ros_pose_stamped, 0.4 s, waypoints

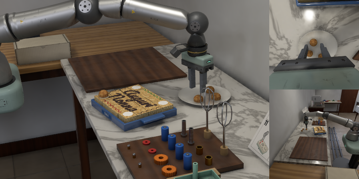R 712 -295 858, 3 1 -100, -28 96 0, 43. Base. Camera 112 -1575 1441, 26 89 -38, 95 -30 -5
pose: {position: {x: 0.7116, y: -0.2950, z: 0.8580}, orientation: {x: -0.142, y: 0.990, z: 0.004, w: 0.017}}
gripper: {position: 0.0428}
base: {forward: 0.0000, left: 0.0000, turn_left: 0.000}

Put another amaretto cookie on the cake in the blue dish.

pose: {position: {x: 0.7140, y: -0.2969, z: 0.8191}, orientation: {x: -0.188, y: 0.982, z: 0.006, w: 0.021}}
base: {forward: 0.0000, left: -0.0001, turn_left: 0.000}
